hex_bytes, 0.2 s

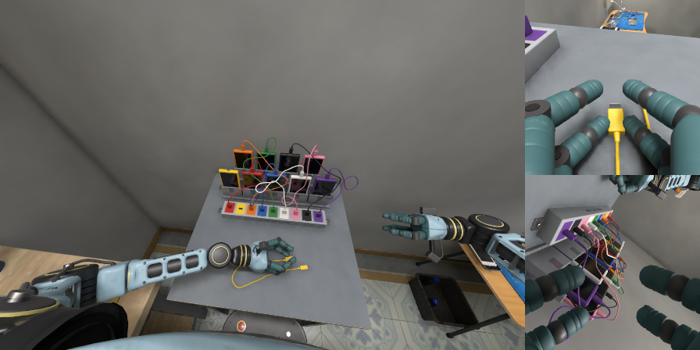R 353 475 237, -95 21 21, -29 -78 -55, 37, tips 19 -27 111, 19 27 111, -19 27 111, -19 -27 111. L 82 596 181, 94 34 9, 10 0 -100, 15, tips 19 16 131, 19 -16 131, -19 -10 132, -19 17 133. Base. Camera 623, 0 75 67, 100 0 0

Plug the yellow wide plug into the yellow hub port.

800800800800800800AB38008008008008008008008008008008008008548007DE800800800DDA800800800800800800800800800800800800800800800
